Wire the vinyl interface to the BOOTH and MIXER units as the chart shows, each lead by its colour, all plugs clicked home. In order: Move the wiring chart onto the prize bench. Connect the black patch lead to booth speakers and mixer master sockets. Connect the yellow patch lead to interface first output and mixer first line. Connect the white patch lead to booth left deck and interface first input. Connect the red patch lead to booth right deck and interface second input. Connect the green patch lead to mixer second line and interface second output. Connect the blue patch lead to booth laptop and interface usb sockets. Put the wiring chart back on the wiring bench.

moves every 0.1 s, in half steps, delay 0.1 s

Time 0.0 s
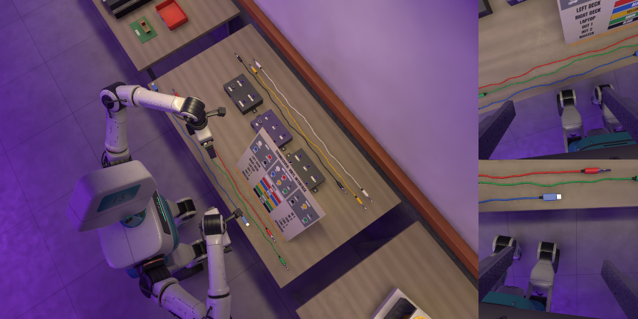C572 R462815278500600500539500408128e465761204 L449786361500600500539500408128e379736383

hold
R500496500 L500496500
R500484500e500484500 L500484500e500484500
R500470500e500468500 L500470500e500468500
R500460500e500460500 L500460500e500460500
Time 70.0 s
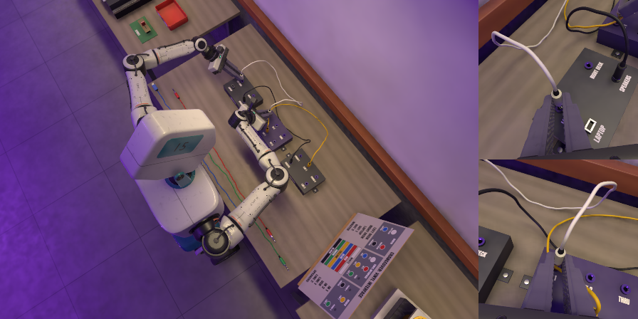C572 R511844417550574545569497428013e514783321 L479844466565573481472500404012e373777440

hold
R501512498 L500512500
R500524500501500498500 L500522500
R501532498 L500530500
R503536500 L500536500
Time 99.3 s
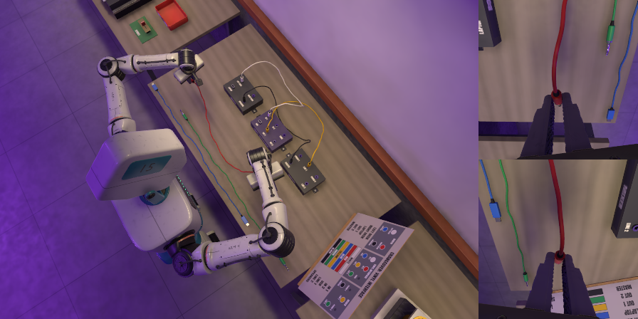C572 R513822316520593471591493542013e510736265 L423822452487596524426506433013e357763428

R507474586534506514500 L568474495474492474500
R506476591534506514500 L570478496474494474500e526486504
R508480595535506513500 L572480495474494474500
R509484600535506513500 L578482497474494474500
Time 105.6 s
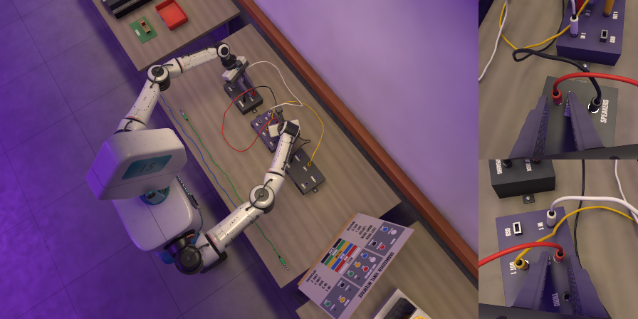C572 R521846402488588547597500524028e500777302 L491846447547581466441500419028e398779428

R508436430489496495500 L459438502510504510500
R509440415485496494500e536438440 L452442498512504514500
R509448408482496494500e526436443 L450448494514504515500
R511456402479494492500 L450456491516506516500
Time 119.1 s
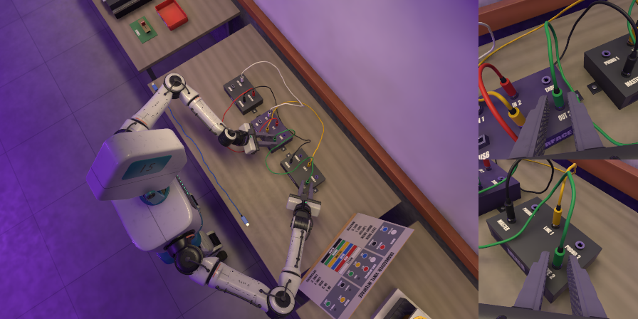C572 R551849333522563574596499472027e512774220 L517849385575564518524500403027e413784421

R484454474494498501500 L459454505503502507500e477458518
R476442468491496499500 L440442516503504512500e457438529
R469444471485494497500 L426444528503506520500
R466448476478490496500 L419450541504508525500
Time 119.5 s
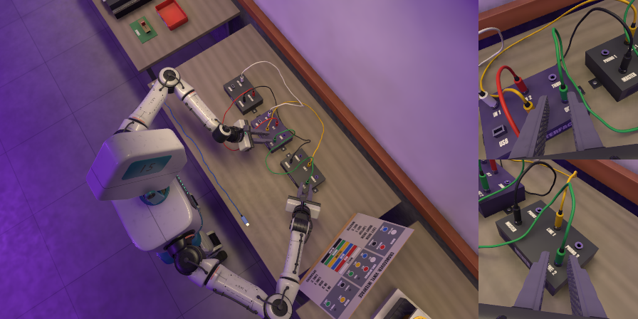C572 R548841329522566572596497473027e509771214 L509841386572567518522503403027e408776425

R462454480475488497500e497466500 L417454551506508529500
R462460485474488499500 L413460556508510533500
R462464488472488497500 L412464558507510535500
R461468489471488496500 L414468561507510535500
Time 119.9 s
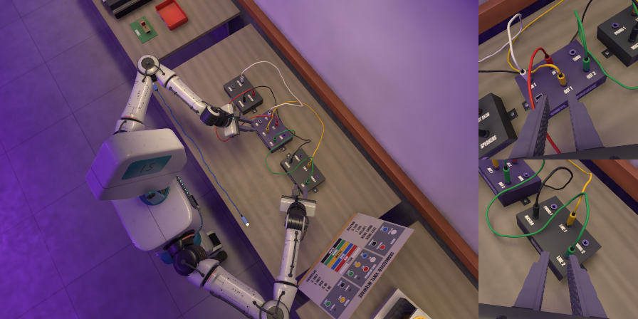C572 R540830324518577561598491482027e508764212 L490830397558580517514511402027e392763430

R460472491471488496500 L413470563506510536500e443470501
R460474491471488496500 L410474564508510537500e446476500
R461478489471488496509 L409476565508512537509e452484498
R459482488471488496500 L407482564508512537500e458488497
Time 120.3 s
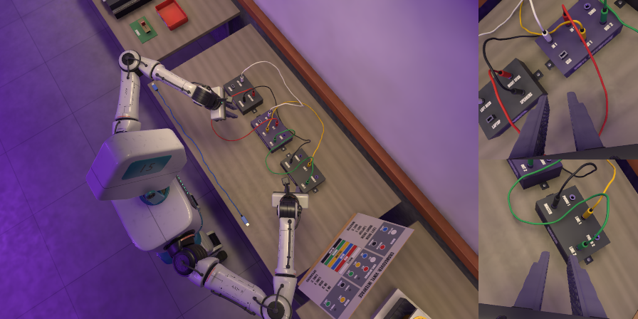C572 R531823321516588544599485493027e510757218 L471823410537591518502518402027e378757430

R458486487470488498500 L403486563509510536500
R457492484470488498500 L401490562509510536500
R455496480471488496500 L401496562508510537500
R454500479471488496500e503466547 L400500561508510537500
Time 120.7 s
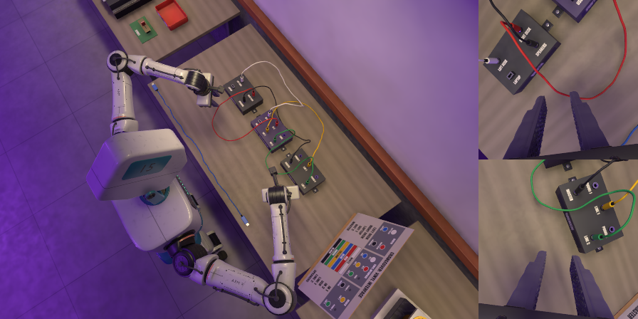C572 R522820318516596524598482507036e512749227 L450820424513597521488523403036e368756430

R456504479471488496500e502466548 L398504560509510536500
R455508477471488496500e502472548 L396508559509510536500
R453512476472488497500 L398512557509510536500
R451516475474488496500 L398516557510510534500
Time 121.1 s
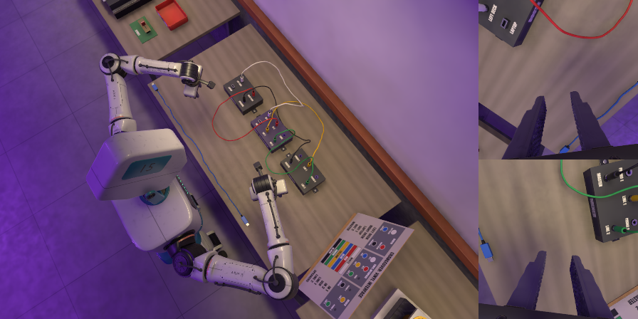C572 R512821313518598504596482520036e512743237 L427821437490596526474523406036e360759429

R453520473474488496500 L397520554508510533500
R453522473472488497500 L397522551508508533500
R453526473472490497500 L398524550508508533500
R453530473474490496500e496494571 L399530548507510535500
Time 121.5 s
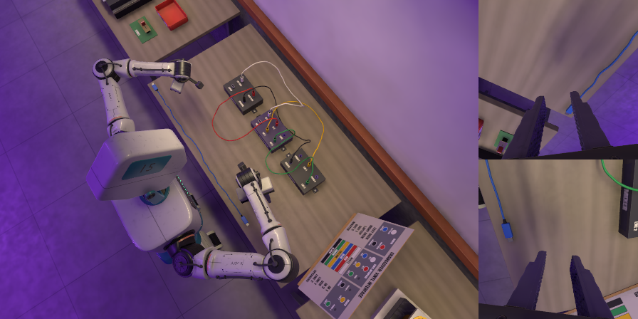C572 R501825307522597486593484532036e513740249 L405825449469589533462520410036e351765427

R454534472474488496500e494498574 L402532548509510536500
R455538473472488497500e492510580 L404538544509510536500
R455544473472488497500e490520586 L410542544510512534500
R460548476472490497500 L419546538508512533500
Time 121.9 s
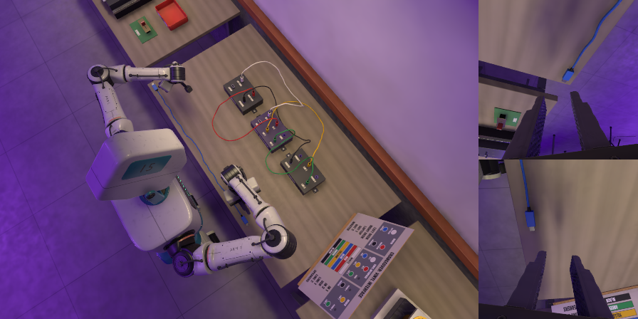C572 R491832301527591468589489543036e511740266 L383832459450576541450513414036e343770423

R465550480472490497500 L429550530507510532500
R473552483477490498500 L446550523507508527500
R480552486482492497500 L462548515507508525500
R488548489484494498500 L475546507505508521500
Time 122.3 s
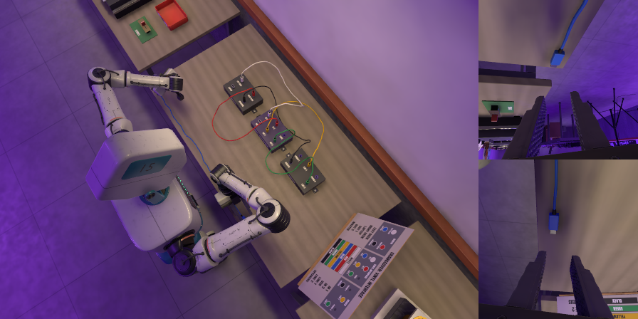C572 R484842297532583454586496551036e508748285 L368842466438562548442506418036e342772423

R491540491488494499500 L486540502502506514500e526512511
R495522497 L494522501501502506500e512510504
Le501504498
R500500500500500500500
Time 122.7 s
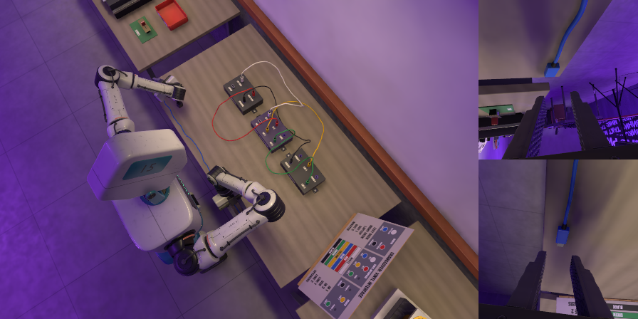C572 R481852295536577447583500556036e506757293 L363851467433551553438500421036e347773426

L498502499500500500500
L500502500
hold
hold
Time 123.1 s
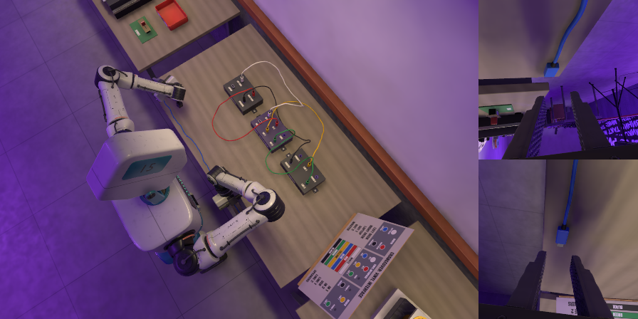C572 R481852295536577446583500556036e506757293 L363851467433551553438500421036e347773426

R502512501500500500490 L502512501
R503524500 L502524504
R503530500 L501530506
R502530501 L500530503
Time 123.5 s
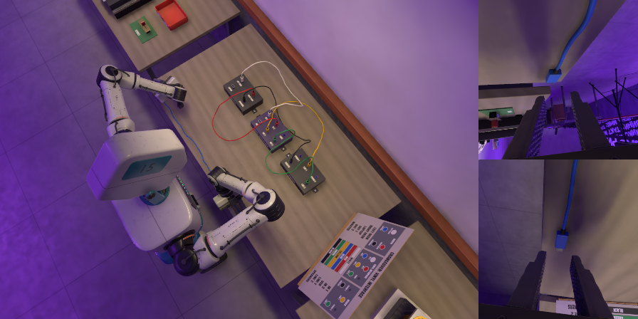C572 R481854294536577446583500556036e506758294 L364854468433551553438500421036e349774426

R502526501 L500526500
R500524500e496510509 L500522500
R500520500 L502520501
R500516500 L502518501
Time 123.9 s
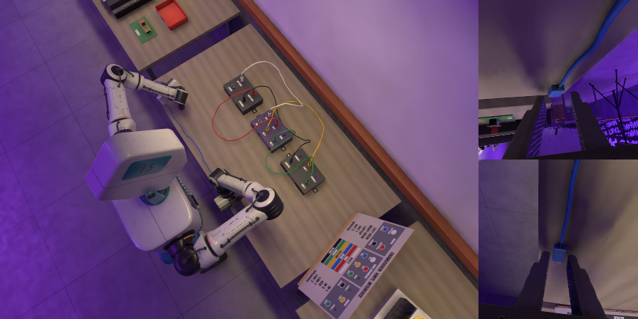C572 R482861295536576446583500556026e505762296 L364860468432551553438500421036e353775428

L500510500
R500502500
R500502500502498501474 L500500500498500499464
hold
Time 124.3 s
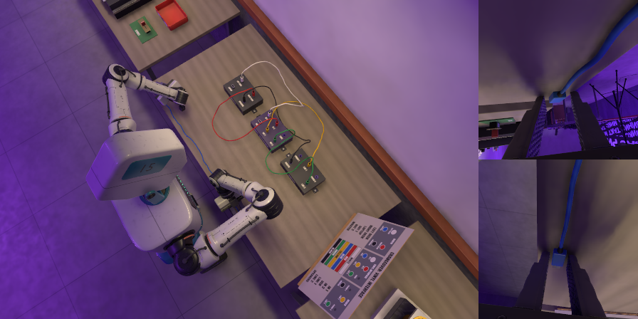C572 R482863295536577447583500556026e505764296 L364862468433551553438500421036e355775428

R500502500500500500500
hold
hold
hold
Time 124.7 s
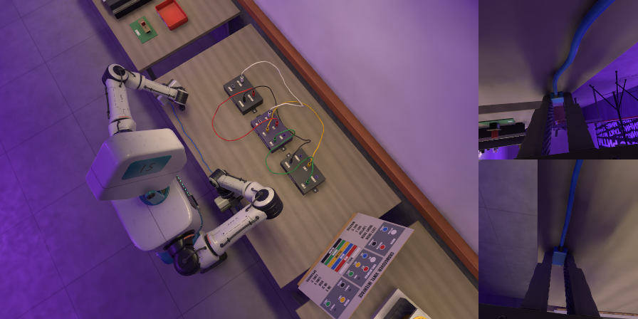C572 R482863295536577447583500556017e505764296 L364862468433552553438500421017e355775428

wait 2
Re506512492
Re519534477
R500502500e522550469 Le498500499
Re519550470
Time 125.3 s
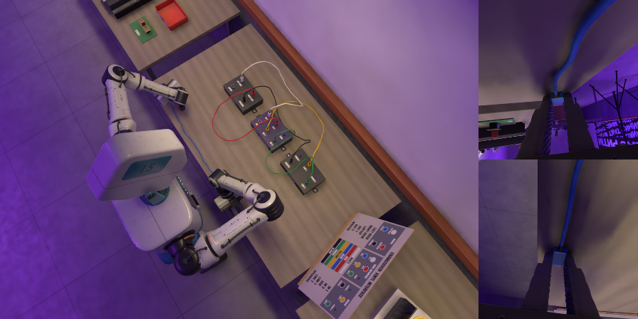C572 R482862295536577447583500556017e506767294 L364862468433552553438500421017e355775428

R500494503503502500500e518540468 L500492500501498498500
R502470511508506499500e517508470 L510468497500494490500
R503444520517512497500e516482467 L522444494499490484500
R504432532523518495500 L530430492499488477500e462482488
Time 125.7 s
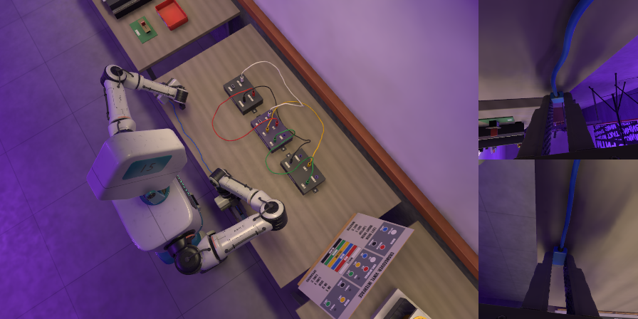C572 R482860296535578449584498554017e510774288 L365859468433554552440502420017e351775427

R506432539526520494500 L536430494499484474500
R506438543526520494500 L537436492498482472500
R507444549529522494500 L542444493500484473500
R507452549529522494500 L542452493500484473500
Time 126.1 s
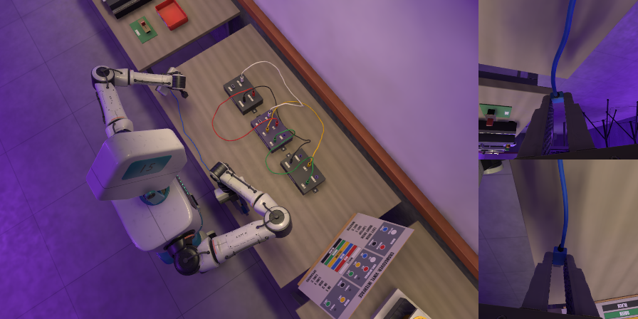C572 R483845304532586460591485540017e513765281 L373844466440567543451512414017e344772424

R507456549528520495500 L543458494498482472500
R507462552529520494500 L545464495498482472500
R508466555531522495500e499474492 L546468494498484472500
R508470555531522495500e497476493 L546472494499484470500
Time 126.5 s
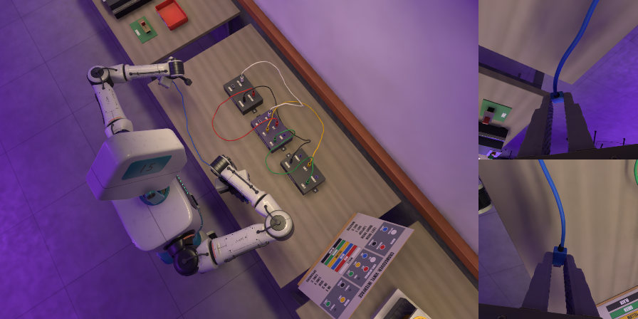C572 R484835315530592475595474519017e514759278 L382834465451580536466520408017e343770423

R508472555529520494500 L548476495499482470500
R508476555529520494500 L548478495498482472500
R508478557531520495500 L551478494498484472500
R510478559531520495500 L551482494499484470500
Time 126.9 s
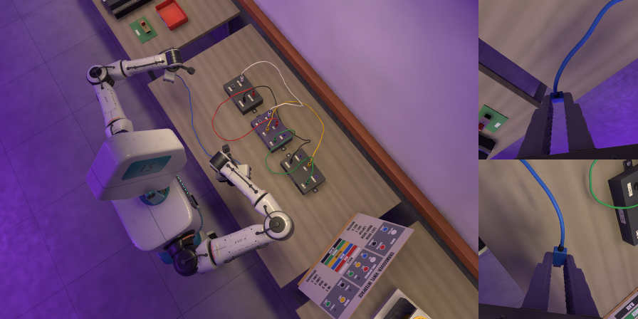C572 R486829328532594492595468497017e513755277 L393828463466589529484525405017e343769424

R509480560529522494500 L552484496499484470500
R509482560529522494500 L555484495499484470500
R511484564531520495500 L558486495498484472500
R511486567531520495500 L561488494498482472500
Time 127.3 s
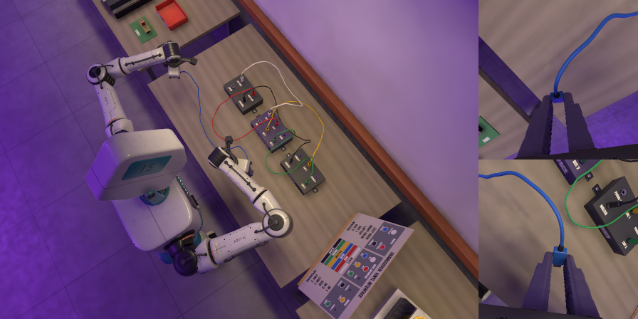C572 R488824341536593507591467474017e512754279 L405824462484595526502526404017e344768424

R512490570531520495500 L562490495499482470500
R512492573530520492500 L565492495499484470500
R512494575530520492500e484504536 L569494493499484470500
R513498581531520495500e482508539 L575496495499484470500
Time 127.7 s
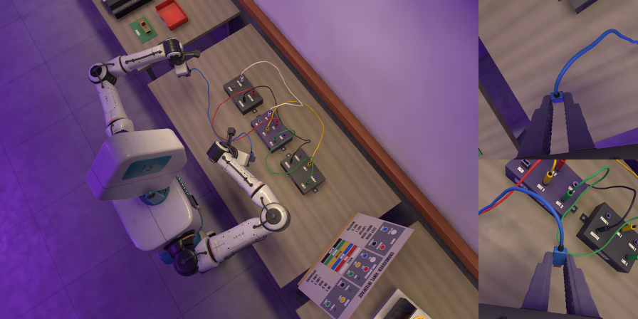C572 R491822357542588522583472452017e510755285 L419822461502597524521523405017e346768425

R516502588531520495500e480516542 L581500494499484470500
R518510594531520495500e472520549 L586506493499484470500
R518516599532520493500 L591512494499484470500e524496507
R518520602530520492500 L592518495498484472500e527492510
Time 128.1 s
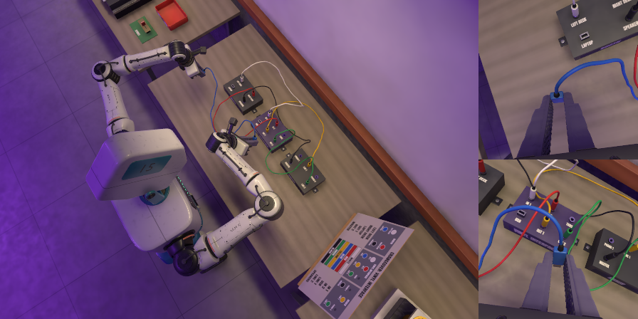C572 R494822376550580533573481434017e505757295 L437822460520595525537516409017e350767427

R517528600529518494500 L591522494498486472500
R516538595526516494500 L585534495500486473500
R515544582523514495500 L575540495500488476500
R510550561520510497500 L557546496500492483500
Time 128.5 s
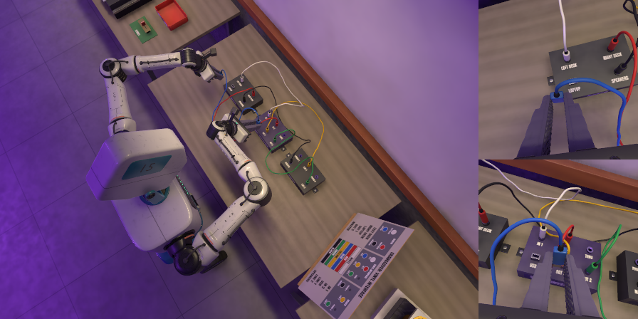C572 R498827396559570540562492422017e495766308 L455826458535590527549507413017e358766429

R507552542514508498500 L538548498499494487500
R504550525 L521546498500496493500
R502540511503500500500 L510540500
R500522503 L503522500501500498500
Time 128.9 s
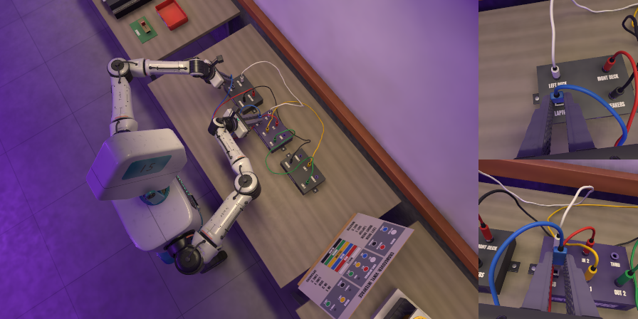C572 R500839409564564543555501417017e487777314 L467838457544585529555500417017e363769430

R500508500500500500500
hold
hold
hold
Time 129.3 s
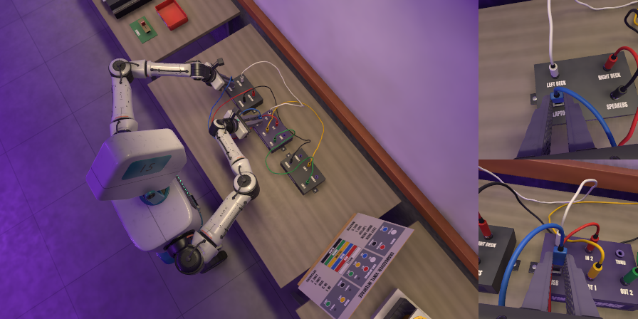C572 R500842409564563544555501417017e487779314 L467841457544585529555500417017e363770430

hold
hold
hold
hold
R498478499
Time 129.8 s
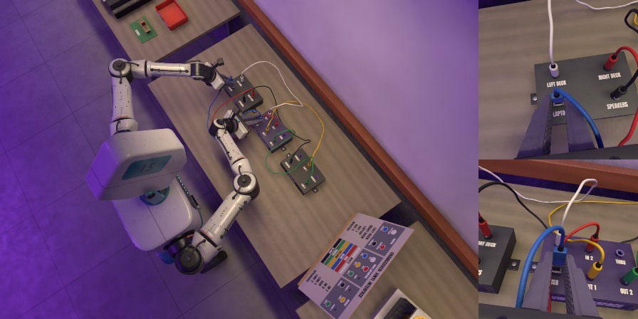C572 R500842409564563543555501417017e487779314 L467841457544585529555500417017e363770430

R494454498
R491442496
R489438495
R486442495
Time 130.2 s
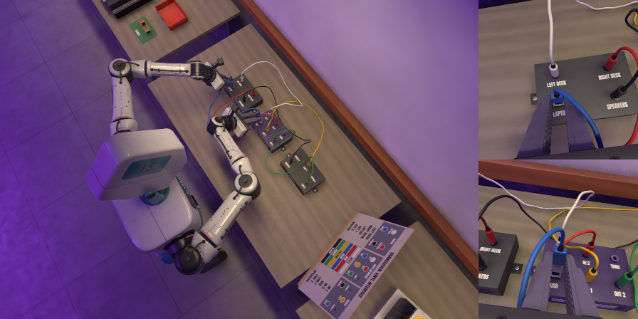C572 R499834409564563544556501417017e488774314 L467841457544585529555500417017e363770430

R485448497
R485458497
R485470497
R491484499
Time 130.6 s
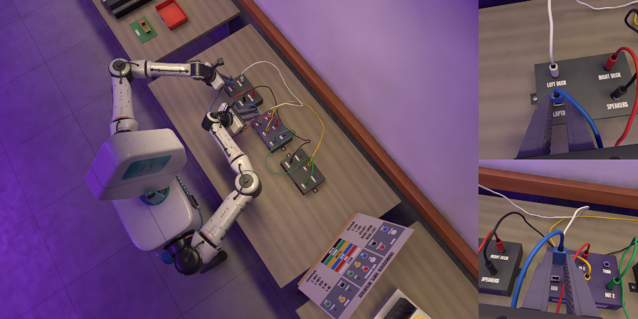C572 R496822408564563543555501417017e489769313 L467841457544585529555500417017e363770430

hold
hold
hold
hold
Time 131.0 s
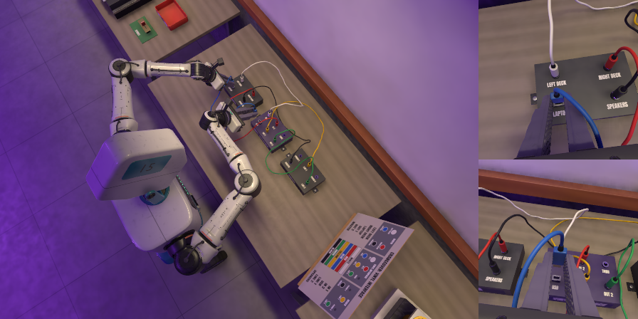C572 R494820407564563543555501417017e488768314 L467841457544585529555500417017e363770430

hold
R506520502e500506500
R512542504e499516502
R515556506e498528503 Le499502502
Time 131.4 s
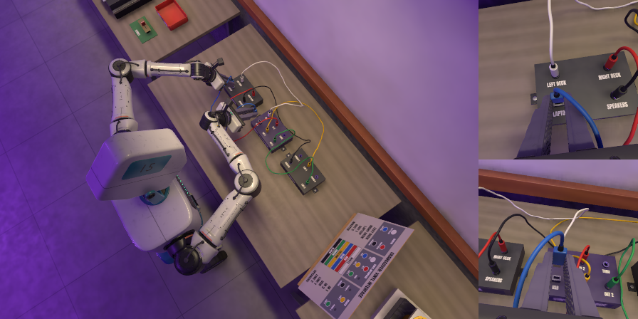C572 R495822408564563543555501417017e488768314 L467841457544585529555500417017e363770430

R515562506e497536500
R514558505e497534500
R510552503e495526504
R508544503e496524502 Le500496503
